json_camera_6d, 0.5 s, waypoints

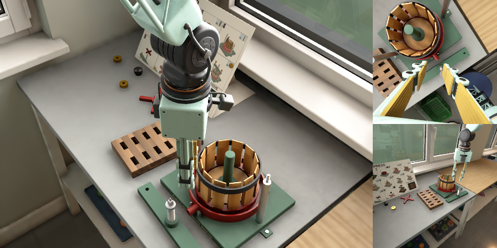R 4 102 924, 2 70 71, -13 71 -69, 44. Base. Camera 906, -1 -71 -71
{"arm": {"position": [0.004, 0.102, 0.924], "rotation": [0.992, 0.078, -0.104, -0.129, 0.709, -0.693], "gripper": 0.044}, "base": [0.000, 0.000, 0.000]}

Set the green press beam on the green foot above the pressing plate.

{"arm": {"position": [-0.033, 0.138, 0.923], "rotation": [0.859, -0.365, 0.360, 0.512, 0.604, -0.610], "gripper": 0.044}, "base": [0.000, 0.000, 0.000]}
